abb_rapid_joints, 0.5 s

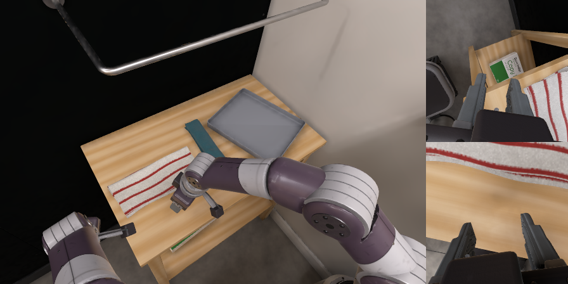R joints -22 24 20 85 0 36 0, 518 -5 86, 24 10 -97, 37 -93 0, 60. L joints 7 21 11 96 0 37 54, 522 246 120, 26 3 -97, 85 -49 21, 29. Torso joints 648. Base. Camera 247 152 785, 45 -40 -80, -58 -81 8
T_ROB_R: MoveAbsJ [-21.9,24.5,19.8,84.7,0.0,35.8,-0.1], vmax, fine, tool0;
T_ROB_R: g_MoveTo 59.9;
T_ROB_L: MoveAbsJ [7.0,21.1,11.1,95.9,0.2,36.8,54.0], vmax, fine, tool0;
T_ROB_L: g_MoveTo 28.9;
Set_torso [648.2];
Set_base [0.0,0.0,0.0];

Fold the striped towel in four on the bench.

T_ROB_R: MoveAbsJ [-21.8,25.2,19.6,84.0,0.2,36.1,-0.3], vmax, fine, tool0;
T_ROB_L: MoveAbsJ [7.0,21.5,11.0,95.4,0.2,37.1,54.1], vmax, fine, tool0;
Set_base [32.4,1.0,0.0];
